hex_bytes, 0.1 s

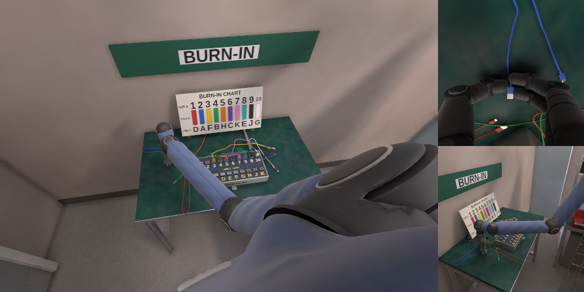R -255 950 684, 3 100 5, 51 -6 86, 4, tips 0 -16 158, 15 5 159, -15 15 160. Base. Head -35 50. Camera 953, 0 77 64, 100 0 0

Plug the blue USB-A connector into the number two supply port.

800800800800800800FFF800800800800800800800800800800800800800800
